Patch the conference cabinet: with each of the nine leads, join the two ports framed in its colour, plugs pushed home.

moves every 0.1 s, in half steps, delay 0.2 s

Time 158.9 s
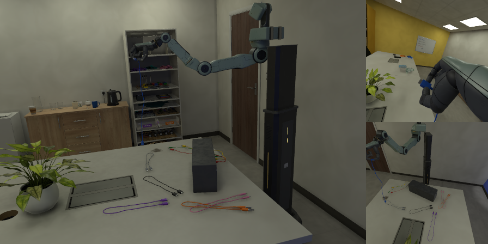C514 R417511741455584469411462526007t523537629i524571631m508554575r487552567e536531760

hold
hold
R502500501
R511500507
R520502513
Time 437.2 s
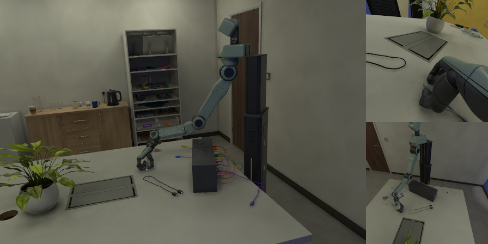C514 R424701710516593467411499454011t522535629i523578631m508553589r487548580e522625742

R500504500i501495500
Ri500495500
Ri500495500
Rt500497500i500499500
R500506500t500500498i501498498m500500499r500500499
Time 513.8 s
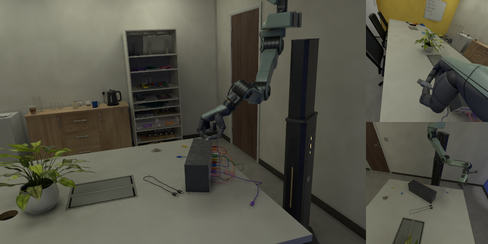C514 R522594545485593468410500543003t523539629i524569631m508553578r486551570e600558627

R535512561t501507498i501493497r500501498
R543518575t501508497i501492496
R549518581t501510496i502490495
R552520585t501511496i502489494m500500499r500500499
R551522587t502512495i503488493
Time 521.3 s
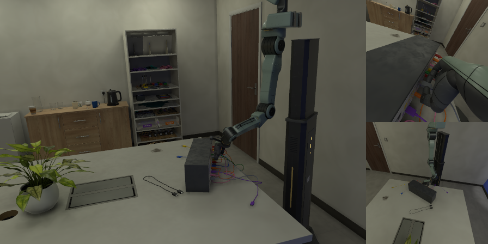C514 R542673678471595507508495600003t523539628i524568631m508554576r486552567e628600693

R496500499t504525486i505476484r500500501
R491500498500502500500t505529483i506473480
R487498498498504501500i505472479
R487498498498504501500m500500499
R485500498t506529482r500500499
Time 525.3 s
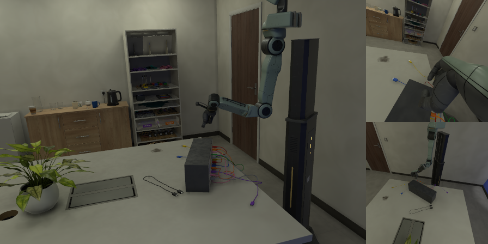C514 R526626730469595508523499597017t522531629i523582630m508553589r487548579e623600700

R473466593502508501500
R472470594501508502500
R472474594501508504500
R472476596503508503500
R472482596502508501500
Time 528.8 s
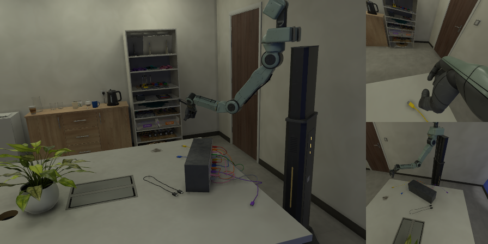C514 R502644816467593514541501591017t522531629i523582630m508553589r487548579e585601734

R500536500e500540500
R500540500e500540500
R500540500e500540500
R500540500e500540500
R500540500e500540500
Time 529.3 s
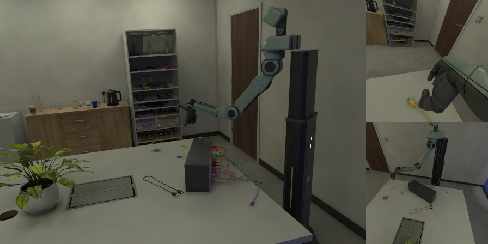C514 R502654816467593514541501591017t522531629i523582630m508553589r487548579e585612734

R500538500e500540500
R500538500e500540500
R500540500e500540500
R500540500e500540500
R500538500e500540500
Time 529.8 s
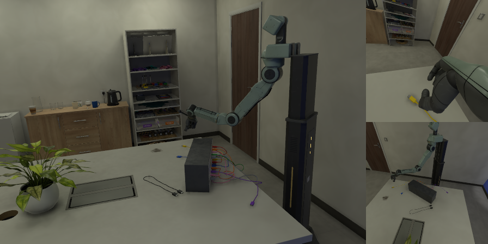C514 R501665816467593514541501591017t522531629i523582630m508553589r487548579e585623734

R500538500e500540500
R502542499e500540500
R502540499e500540500
R500538500e500540500
R500538500e498540501
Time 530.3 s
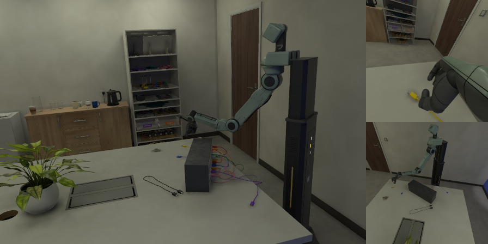C514 R502677816467593514541501591017t522531629i523582630m508553589r487548579e585634734

R500540500e500540500
R500540500e500540500
R500536500e498540501
R500526500e498538501
R500516500e498526501
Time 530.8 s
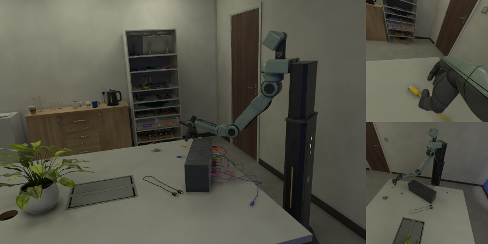C514 R502687816467593514541501591017t522531629i523582630m508553589r487548579e585646734

R500510500e498512501
hold
hold
hold
hold
R494506502i500499500
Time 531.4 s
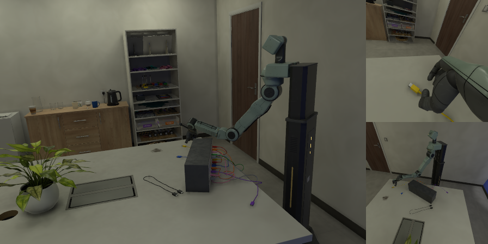C514 R501690816467593514541501591017t522531629i523582630m508553589r487548579e584649734

R487510504
R475518507500496500500
R468526512500494500500
R472532510500496500500
R481538506
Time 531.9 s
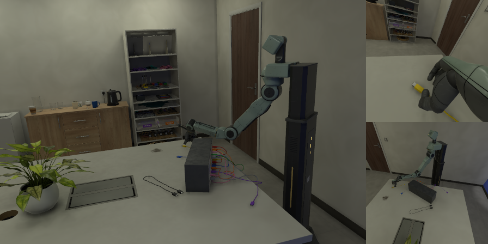C514 R496695818467594513538501592017t522531629i523581630m508553589r487548579e581646736

R492532500
R498520501
R500510500
hold
hold
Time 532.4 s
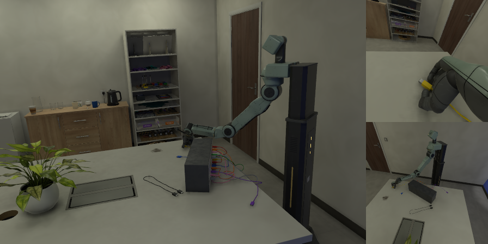C514 R494701819467594513538501593017t522531629i523581630m508553589r487548579e579643737

hold
R500498500
Rt500502500i500499500
R500498500t500505500i500495500
hold
Ri500495500
Rt500502500i500495500
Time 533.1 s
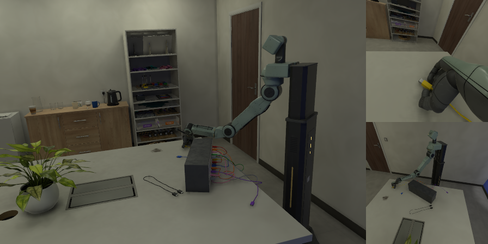C514 R494700819467593513538501593012t522534629i523578630m508553589r487548579e579644737

Ri500495500
Rt500502500i500495500
Rt500503500i500495500
Rt500503500i500495500
Rt500500499i500499499
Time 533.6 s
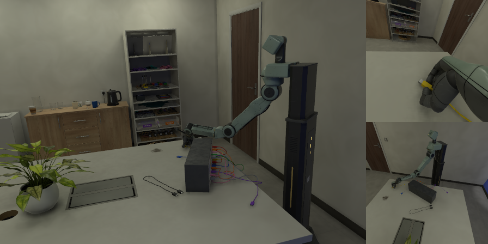C514 R494700819467593513538501593005t522538629i524571631m508553589r487548579e579644737

Rt501502498i501497498m500500498r500500498
Rt501506496i501495496m500500496r500500496
Ri501494497
Rt501507497i501493497m500500496r500500496
Rt501507498m500500496r500500497
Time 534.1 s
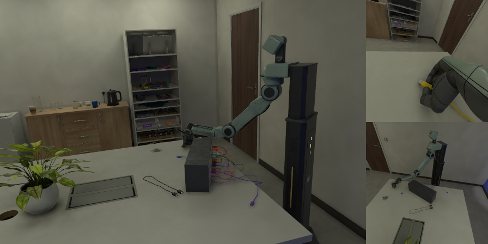C514 R494700819467593513538501593003t522539628i524569630m508553586r487548577e579644737

Rm500500496r500500497
Rm500500496r500501497
R500498500500498500500t501508497i501492496m500500496r500501497
R504496499500496500500t502512495i502489494r500501497
R507492496500494500500i502488494m500501497r500501497
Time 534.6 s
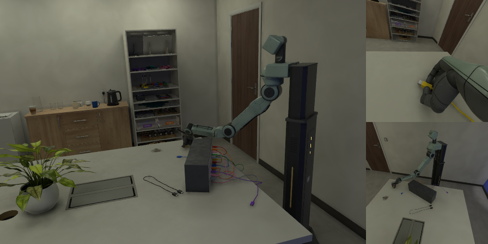C514 R494700819467593513537501593003t522539628i524569630m508553579r487549571e579644737

R512488492500490500500t502513495i502487493r500501498
R517484489500488500500m500501498r500502498
R527478479500486500500
R537474470500484500500
R550474458500486500500
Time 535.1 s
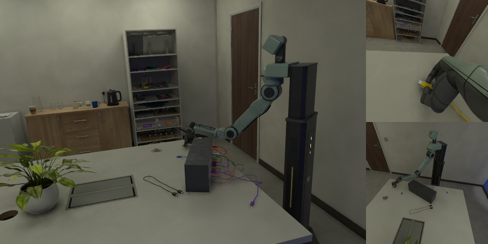C514 R497697816466594510530500596003t522540628i524569631m508554576r487551568e586650734

R560474449500490500500
R568478442500494500500
R573484437
R575488436
R575490436
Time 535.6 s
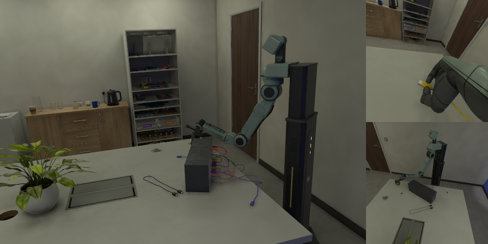C514 R513690803465593507520500598003t522540628i524569631m508554576r487552567e604663723

R570492440
R563494446
R550496456
R535498469
R520500484
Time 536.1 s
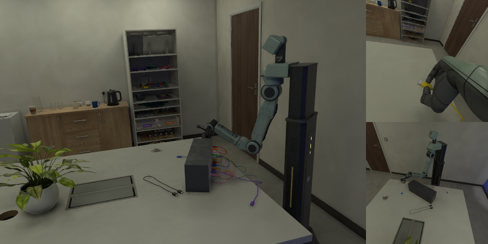C514 R533687786465593507520500598003t522540628i524569631m508554576r487552567e620670712

R510502491
R505500494
R502500499500498500500
hold
R500500500
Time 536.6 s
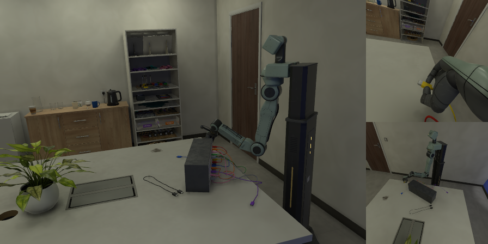C514 R536687783465593507519500598003t522540628i524569631m508554576r487552567e623670710

hold
R500498500
R500492500e498492501
R500482500e498482501
R500474500e500472500
R500468500e500466500
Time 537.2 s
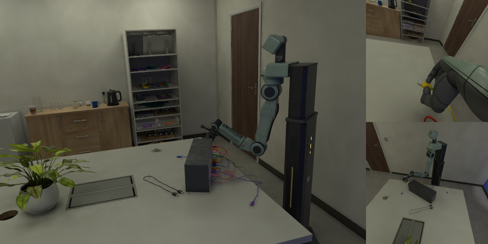C514 R536685783465593507519500598003t522540628i524569631m508554576r487552567e623669710

R500460500e498462501
R500452500e496460501
R500452500e496458501
R500456500e498458501
R500460500e500460500
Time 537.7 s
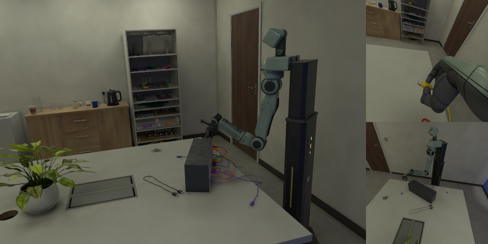C514 R536673783465593507519500598003t522540628i524569631m508554576r487552567e623658711

R500460500e500460500
R500460500e500460500
R500458500e498460501
R500462500e500460500
R500460500t504512495e500460500
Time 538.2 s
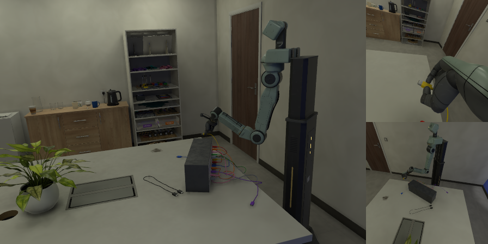C514 R536660783465593507519500598003t522540628i524569631m508554576r487552567e623647711

R502460499e500460500
R500462500e500460500
R500460500e498460501
R500460500e498460501
R500462500e500460500
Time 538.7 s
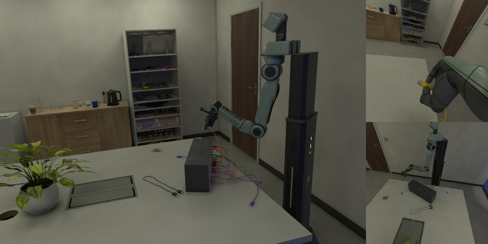C514 R536650783465593507519500598003t523539628i524568631m508554576r487552567e623636711

R500460500e500460500
R500460500e500460500
R500460500e500460500
R500460500e500460500
R500460500e498460501
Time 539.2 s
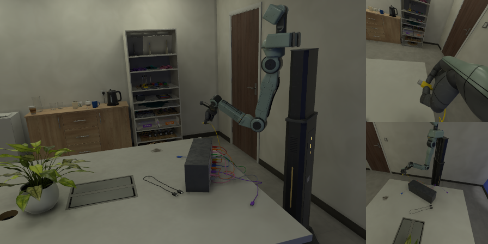C514 R536639783465593507519500598003t523539628i524568631m508554576r487552567e623625711

R500460500e500460500
R500462500e500460500
R500462500e500460500
R502462499e500460500
R502460499e500460500
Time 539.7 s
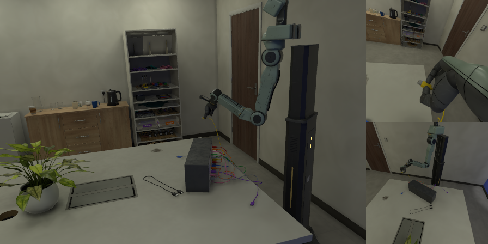C514 R536628783465593507519500598003t523539628i524568631m508554576r487552567e623613711

R500460500e500460500
R500462500e500460500
R500468500e502460499
R500476500e504464499
R500484500e502476499
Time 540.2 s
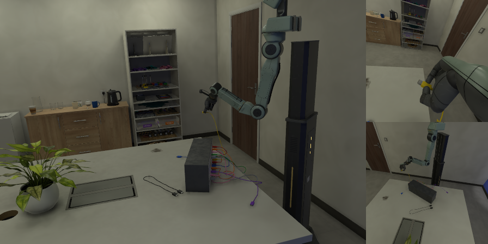C514 R536618783465593507519500598003t523539628i524568631m508554576r487552567e623602710

R500492500
hold
hold
hold
R507502488500502500500
R513506473501506502500
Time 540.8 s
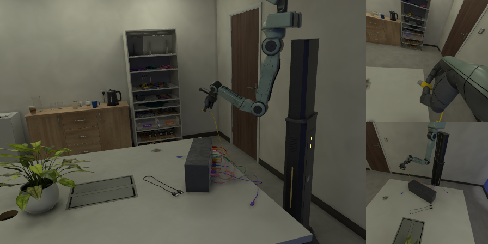C514 R536616783465593507519500598003t523539628i524568631m508554576r487552567e623599710

R521514452501512504500
R531522435502520506500t502513495i503487492
R535526423502528508500
R538530416502532506500
R538530409501528504500
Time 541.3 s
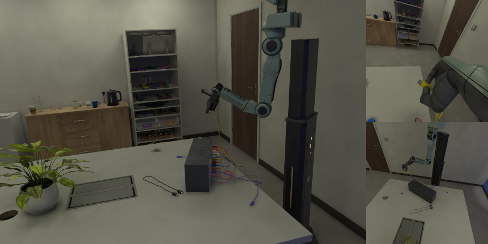C514 R542620771463592513531500595003t523539628i525568631m508554576r487552567e634601703

R537532406499522502500
R537534406498514501500
R537536406
R534534404498498499500
R532534405498492499500
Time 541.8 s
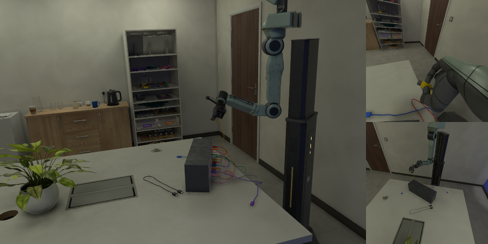C514 R552629746463590522550499586002t523540628i526568631m508554576r487552567e646601701

R528534406497484497500
R525534409496474495500
R520530419496466495500
R514526429496464495500
R512526428497462497500
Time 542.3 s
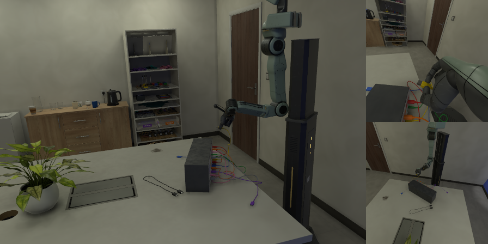C514 R561638718462591516534498594002t523540628i526568631m508554576r487552567e657600707

R509532418498464499500
R506538408498470501500
R503542403496478501500
R494546402496486501500
R486552404496492501500
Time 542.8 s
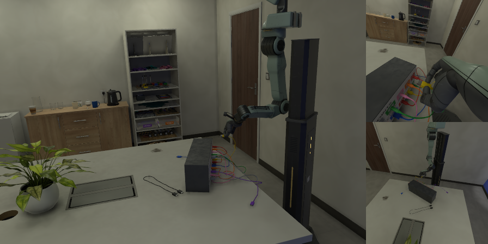C514 R563646698459591505508498600002t523540628i526568631m508554576r487552567e657599714

R478556406498498499500
R474558412499502496500
R467558424502504493500
R465556437503506491500
R470544455502508491500
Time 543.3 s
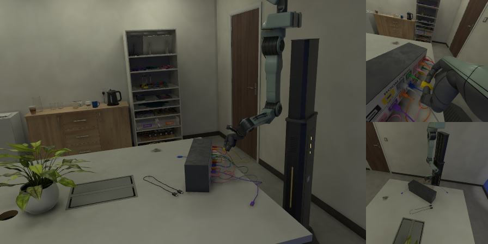C514 R557663671460591505506497600002t523540628i526568631m508554576r487552567e639601701

R477530473502506493500
R488516487501504496500
R496508493499502496500
Rt504512495i501486491
hold
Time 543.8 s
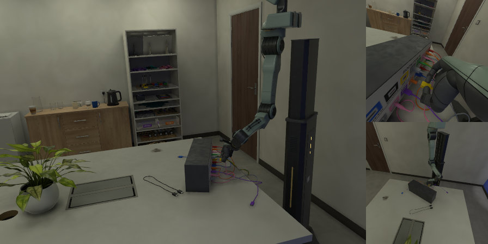C514 R552671664465593509511494599002t523540628i526568631m508554576r487552567e629600689

R498500501
hold
hold
hold
hold
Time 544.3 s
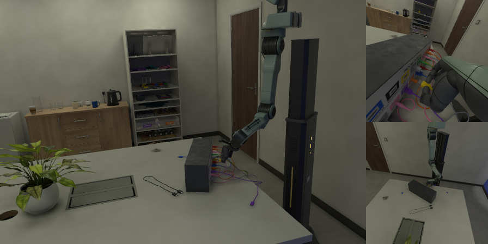C514 R552671664465593509511494599003t524539629i525568631m508554576r487552567e629600689

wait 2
R492500502
R482500503499498498500
R472500504499494496500
R464500506499494496500
R468500505499496498500
R478500502
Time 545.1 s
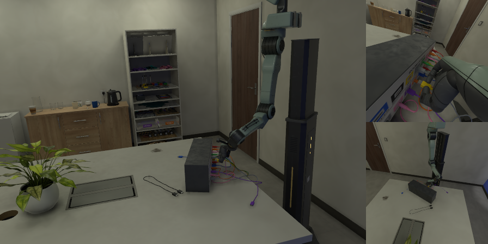C514 R546672665467594507507495600003t524539629i525568631m508554576r487552567e627599688

R488500501
R494498500
hold
R498500501
hold
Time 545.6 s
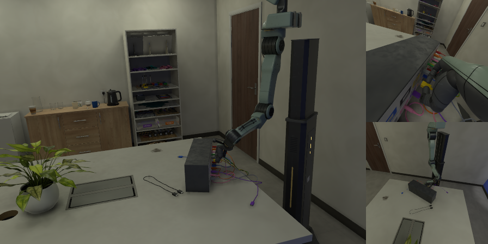C514 R543672665467594507507495600003t524539629i525568631m508554576r487552567e625599687

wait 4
R498498501498502499500
R496496501
R494496502500502500500
R494498502
R494500502t501512495i502487492
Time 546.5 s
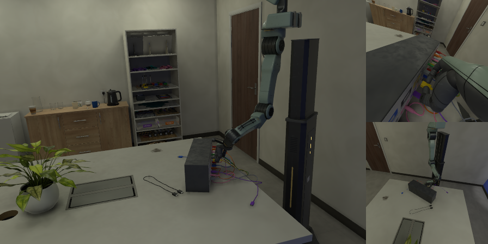C514 R542671665468595506508496600003t524539629i525568631m508554576r487552567e624599687

R494502502
R492502502
R492500502
R494500500
hold
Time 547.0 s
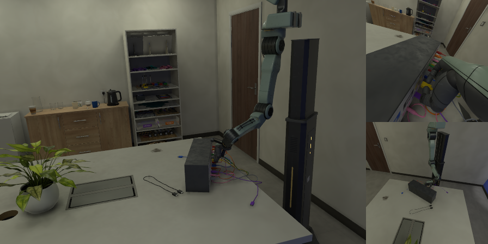C514 R541671666468594507508495600003t523539629i524568630m508554576r487552567e623599686

hold
hold
hold
hold
R494500500t503520491i504480487m500500501r500500501
R492500500t504528484i506474480
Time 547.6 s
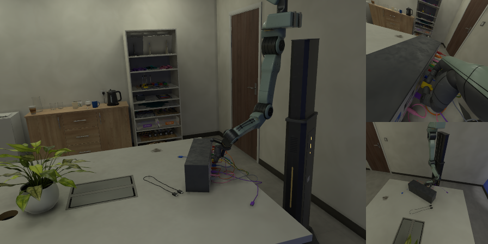C514 R540671666468594507508495600003t523539629i524568630m508554576r487552567e623599686

R489500499498502501500
R487500500498504501500t505529483i506472479m500500499
R487500500498504501500r500500499
R487500500498504501500
R485500500
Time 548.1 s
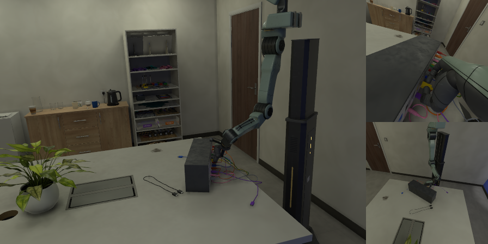C514 R539671666468594507510496599002t522540629i525569631m508554576r487552568e622598685

R483500499500502500500
R481500499
R479500498t505529482i506472480
R481502499
R485502498
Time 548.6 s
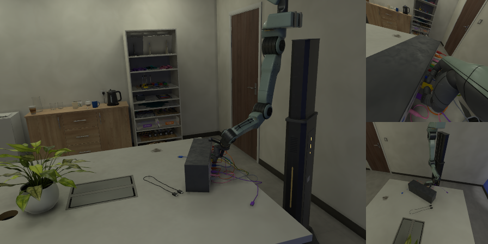C514 R538671666468594507512497599002t521540629i525569631m508554576r487552567e620598684

hold
hold
hold
hold
R484502501
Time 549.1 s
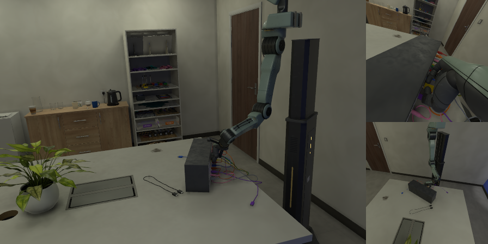C514 R537671666468594507513497599002t519541629i525569632m508554576r487552567e619598684

R479500500
R481500499
hold
R484502501
hold
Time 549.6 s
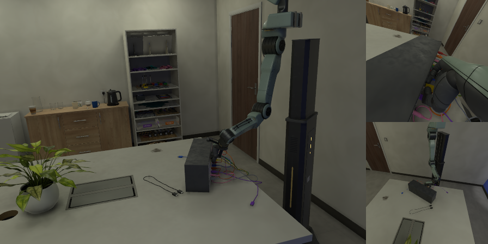C514 R536671666468594508513496599002t519541629i525569632m508554576r487552567e619597684

hold
hold
hold
hold
hold
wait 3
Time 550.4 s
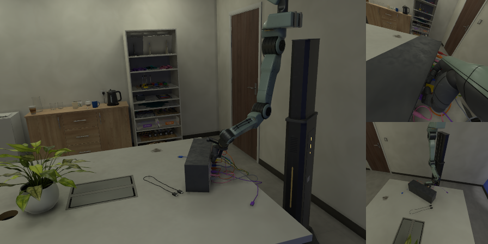C514 R536671666468594508513496599002t520541629i524569632m508554576r487552567e619597684

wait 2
R483500499
R482502497
R480502497
R479504500
R480504502
R478502504
R478500504
R478498502
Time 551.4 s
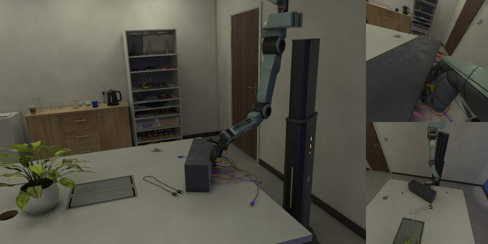C514 R536671667468594508513496599002t520540629i524569632m508554576r487552567e619597684

R479498500
R479498498
hold
R479500500
hold
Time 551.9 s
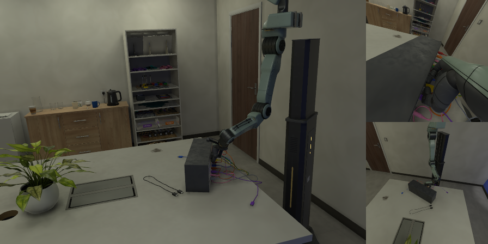C514 R536671666468594508513496599002t520541629i524569632m508554576r487552567e618597683

hold
R490500501
R500500500t505523487i505478485
R502500499t501508496i501492496
Rt500499500i499500500
Ri500501500
